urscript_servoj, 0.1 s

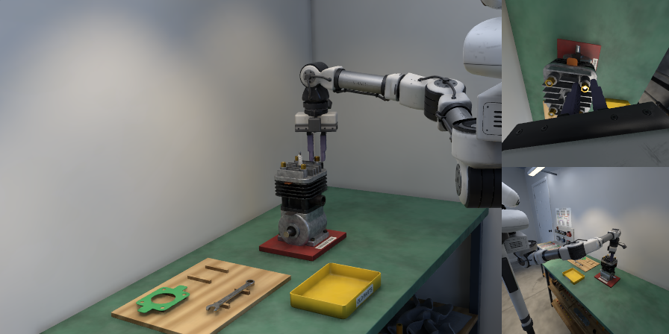R joints 65 105 -90 65 -76 97 70, 776 -329 250, 0 0 -100, -94 -35 0, 20. Torso joints 666. Base. Camera -61 1241 680, 54 -80 -25, -84 -55 -6
servoj([1.1369, 1.8400, -1.5639, 1.1325, -1.3245, 1.6861, 1.2257])
rq_move(209)
set_torso([0.666])
set_base([0.000, 0.000, 0.0000])

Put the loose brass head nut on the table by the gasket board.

servoj([1.1376, 1.8618, -1.5980, 1.1353, -1.2931, 1.6632, 1.7451])
set_base([0.000, 0.000, -0.0001])
